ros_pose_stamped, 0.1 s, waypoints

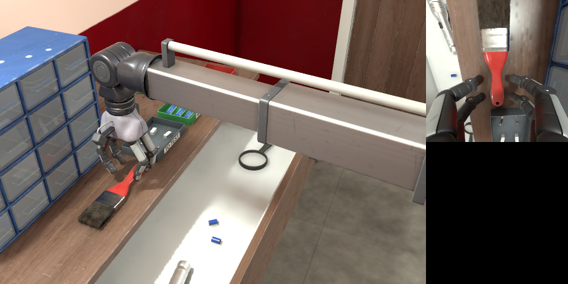R 773 543 40, 1 0 -100, 72 70 1, 44, tips 18 -30 147, 18 30 147, -18 30 147, -18 -30 147. Camera -52 653 665, 77 -29 -57, -36 -93 -1
pose: {position: {x: 0.7726, y: 0.5432, z: 0.0400}, orientation: {x: 0.389, y: 0.921, z: 0.002, w: 0.002}}
gripper: {position: 0.0439}
thumb: {thumb_x: 0.0181, thumb_y: -0.0302, thumb_z: 0.1466}
index: {index_x: 0.0184, index_y: 0.0297, index_z: 0.1467}
middle: {middle_x: -0.0184, middle_y: 0.0298, middle_z: 0.1468}
ring: {ring_x: -0.0184, ring_y: -0.0297, ring_z: 0.1465}

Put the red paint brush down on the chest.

pose: {position: {x: 0.7649, y: 0.5365, z: 0.0420}, orientation: {x: 0.388, y: 0.919, z: 0.055, w: 0.034}}
gripper: {position: 0.0470}
thumb: {thumb_x: 0.0181, thumb_y: -0.0316, thumb_z: 0.1466}
index: {index_x: 0.0184, index_y: 0.0319, index_z: 0.1467}
middle: {middle_x: -0.0184, middle_y: 0.0319, middle_z: 0.1469}
ring: {ring_x: -0.0184, ring_y: -0.0314, ring_z: 0.1465}
